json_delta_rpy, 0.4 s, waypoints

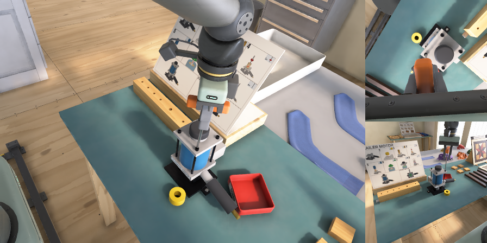R 503 -91 1097, 0 0 -100, 72 70 0, 19. Camera 200 -342 1474, 49 51 -71, 78 -62 9

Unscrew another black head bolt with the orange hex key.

{"arm": {"position": {"x": -2.4, "y": -1.0, "z": -0.2}, "rotation": {"roll": 0.1, "pitch": 0.0, "yaw": -54.3}, "grip": 0.00}}
